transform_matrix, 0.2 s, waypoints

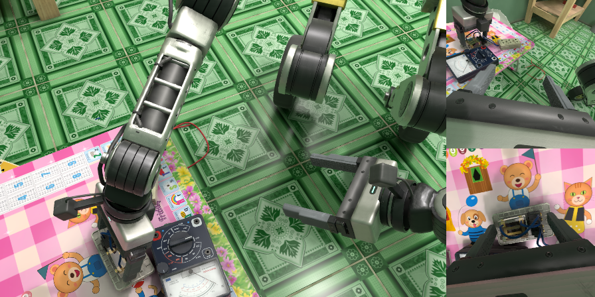R 613 -328 331, 25 -20 -95, -63 -78 0, 95. L 459 -63 445, -16 -89 -42, -98 18 0, 90. Camera 802 -75 1022, -52 -18 -83, -34 94 0
right matrix: 0.738 -0.627 0.249 0.613 -0.594 -0.779 -0.201 -0.328 0.320 0.001 -0.947 0.331; gripper: 0.095
left matrix: -0.077 -0.984 -0.158 0.459 -0.417 0.176 -0.892 -0.063 0.906 -0.002 -0.424 0.445; gripper: 0.090

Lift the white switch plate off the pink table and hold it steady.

right matrix: 0.737 -0.627 0.252 0.616 -0.594 -0.779 -0.202 -0.330 0.323 -0.001 -0.947 0.321
left matrix: -0.076 -0.984 -0.158 0.459 -0.416 0.176 -0.892 -0.063 0.906 -0.002 -0.423 0.445
